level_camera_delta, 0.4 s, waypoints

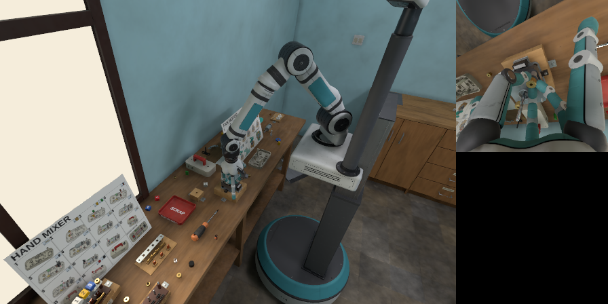R 39 837 880, 8 99 11, -96 4 29, 15, tips 0 -16 147, 102 -33 139, 9 11 147, -8 13 147, -103 -33 137. Base. Camera 958, 1 60 80, 100 -2 0

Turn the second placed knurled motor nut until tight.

R501500500500411500505t500497499i501500498m501503499r498502499l496499498 B500500500
